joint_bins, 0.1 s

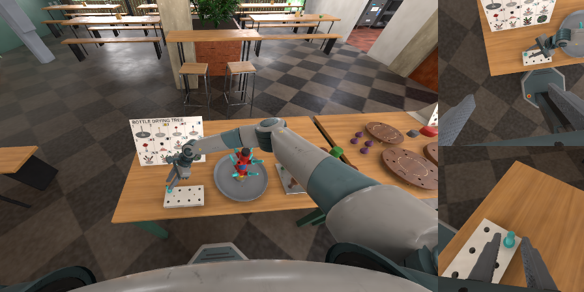R joints 70 1 -109 76 -78 38 -48, 486 228 105, -23 54 -81, 92 38 0, 36. L joints -8 138 32 102 140 -94 32, 447 359 723, 0 0 -100, 0 -100 0, 128. Torso joints 879. Base. Camera 132 -3 819, 64 -5 -77, -7 -100 0

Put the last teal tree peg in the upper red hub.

126 126 128 124 128 128 126 71 128 128 128 128 128 128 128 255 128 128 128 128
